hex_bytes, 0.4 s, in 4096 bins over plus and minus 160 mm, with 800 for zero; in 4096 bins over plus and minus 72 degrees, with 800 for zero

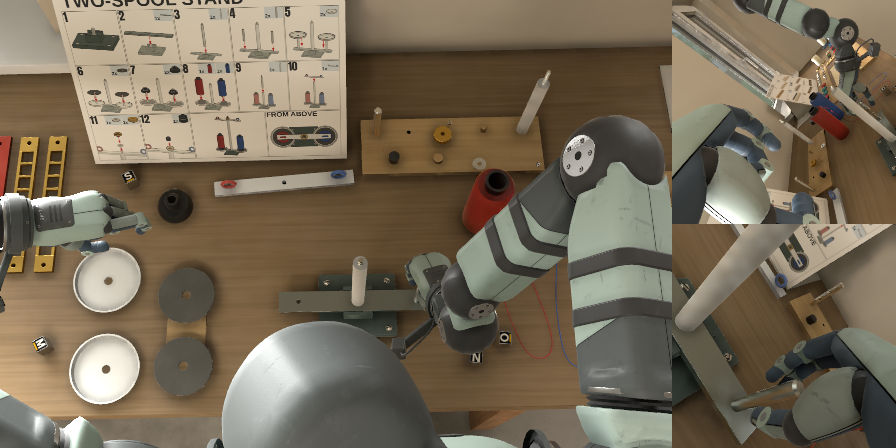R 113 1083 295, 1 100 0, -26 0 97, 21, tips 12 22 105, 20 56 106, 5 56 105, -9 34 53. L -257 861 299, 41 91 10, -88 42 -22, 28, tips 13 -11 90, 13 -67 91, 5 -36 62, -8 -34 55. Base. Camera 1935, -1 94 35, 100 1 0

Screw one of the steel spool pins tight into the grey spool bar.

8078027F78027FA586BF48008008008008008008008008008007FF8108017FB801800800800A8A800800800800800800800800800800800800800800800
